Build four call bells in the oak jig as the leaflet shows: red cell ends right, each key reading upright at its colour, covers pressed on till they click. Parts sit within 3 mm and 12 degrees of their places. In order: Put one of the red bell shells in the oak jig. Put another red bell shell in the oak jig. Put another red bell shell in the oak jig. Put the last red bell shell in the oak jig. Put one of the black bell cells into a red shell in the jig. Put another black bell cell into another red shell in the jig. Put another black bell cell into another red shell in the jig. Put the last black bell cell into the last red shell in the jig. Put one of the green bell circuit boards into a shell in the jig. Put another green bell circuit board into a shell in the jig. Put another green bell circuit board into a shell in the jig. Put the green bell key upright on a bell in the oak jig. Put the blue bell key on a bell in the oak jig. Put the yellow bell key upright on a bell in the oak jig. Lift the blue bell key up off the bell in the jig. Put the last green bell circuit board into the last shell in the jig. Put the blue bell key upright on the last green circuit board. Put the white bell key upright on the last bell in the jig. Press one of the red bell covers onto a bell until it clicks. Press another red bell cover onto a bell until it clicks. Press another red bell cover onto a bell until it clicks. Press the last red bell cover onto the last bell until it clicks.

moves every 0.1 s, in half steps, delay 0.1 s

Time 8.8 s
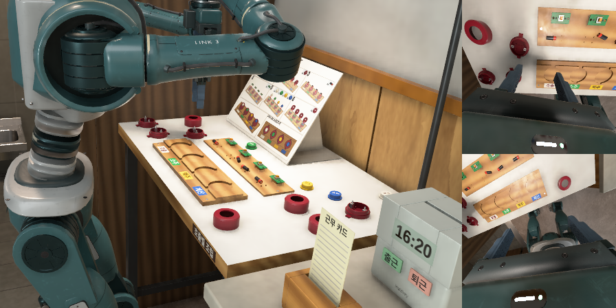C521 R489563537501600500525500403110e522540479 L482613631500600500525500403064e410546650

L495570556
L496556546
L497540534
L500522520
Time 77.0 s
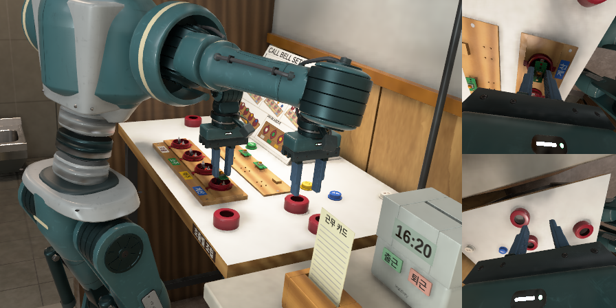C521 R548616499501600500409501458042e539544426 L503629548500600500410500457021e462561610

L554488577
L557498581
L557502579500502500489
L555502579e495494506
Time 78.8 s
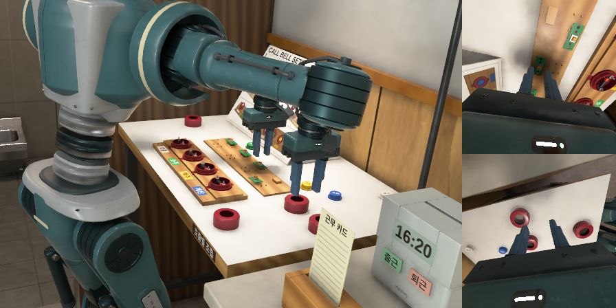C521 R548616499501600500409501458042e539544426 L529630586501600500409501458022e461560611

L500522500500500500485
L500512500
L502506500
hold
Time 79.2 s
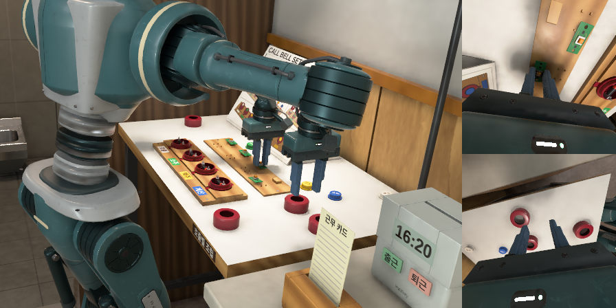C521 R548616499501600500409501458042e539544426 L529637586500600500409501458012e461564610

L500502500
L500502500500500500495
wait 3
L496476498
L487452493
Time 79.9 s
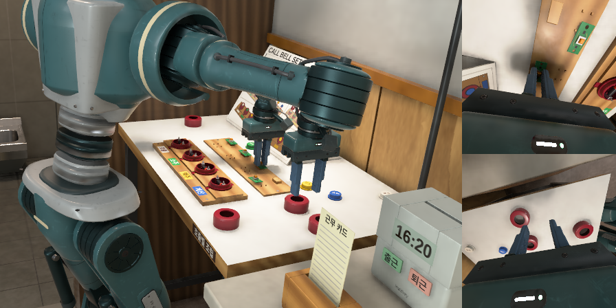C521 R548616499501600500409501458042e539544426 L530637586501600500409501458011e461564610

L458446480
L425462467e462474547
L409476460e460476545
L403486455
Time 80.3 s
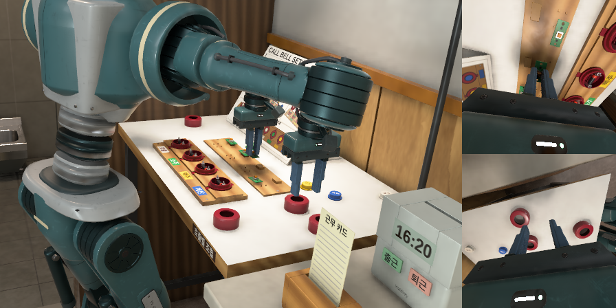C521 R548616499501600500409501458042e539544426 L521628582501600501409502458011e456558617

L402496453
L405504458
L421514465
L444518475
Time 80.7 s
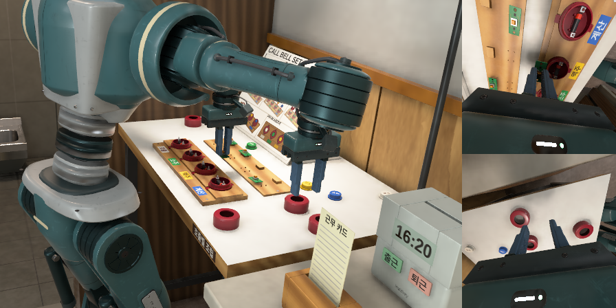C521 R548616499501600500409501458042e539544426 L500627572501600501409501458011e448557624

L469514485
L487508493
hold
hold
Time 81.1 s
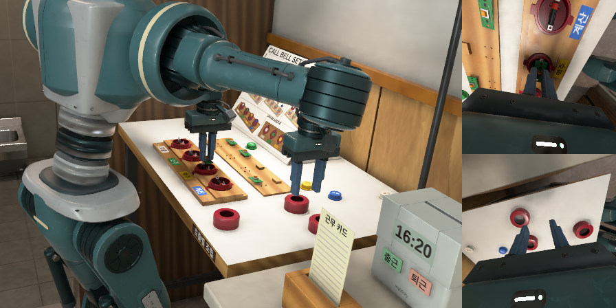C521 R548616499501600500409501458042e539544426 L492629569500600500409501458011e445559625

hold
L500500500
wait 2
L500508500
L500516500
L500518500
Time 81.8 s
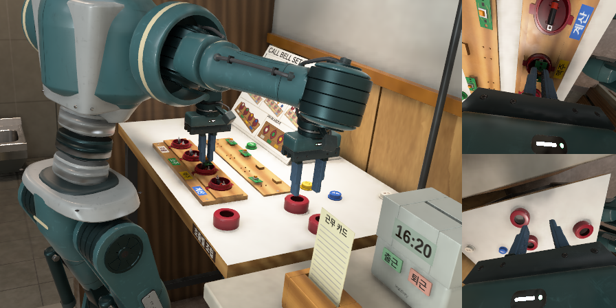C521 R548616499501600500409501458042e539544426 L492631568500600500409501458011e445560625

L500514500
L500510500
hold
L500502500
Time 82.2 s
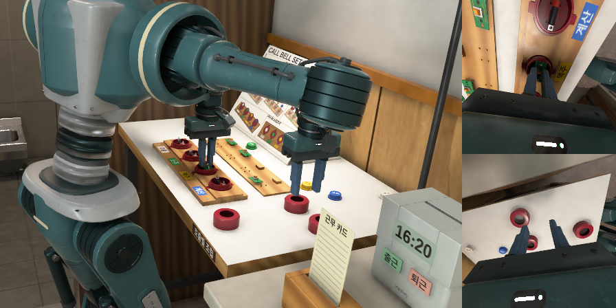C521 R548616499501600500409501458042e539544426 L492633569500600500409501458011e445561625

hold
hold
L500502500500500500514
L500502500500500500507
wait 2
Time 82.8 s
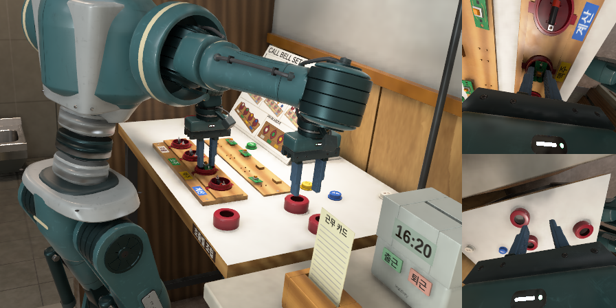C521 R548616499501600500409501458042e539544426 L492633569500600500409501458021e445562625

L502488502
L504466504
L516458523
L536468551e491472511
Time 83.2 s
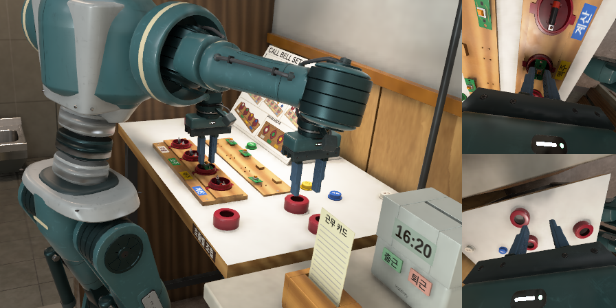C521 R548616499501600500409501458042e539544426 L492630569501600500409501458018e445560625

L550484571500500500504e491478509
L555494579e494490505
L557500581e496494504
L557502581e504496498
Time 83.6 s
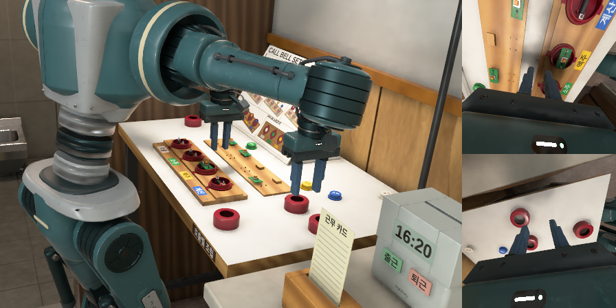C521 R548616499501600500409501458042e539544426 L502625582500600500409501458022e444556627

L555504579e508500495
L554510575e515506489
L545518564e517508487
L534520549e515514487
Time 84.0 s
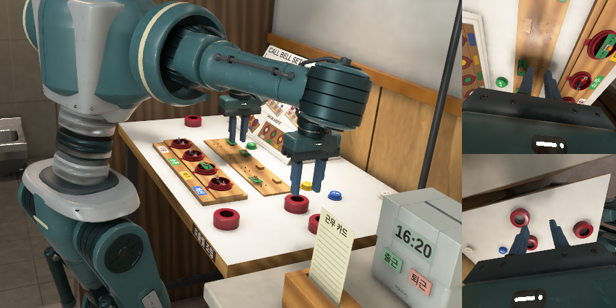C521 R548616499501600500409501458042e539544426 L513626598500600500409500458022e445556626

L521516532e511512491
L511510515
L504504504
hold
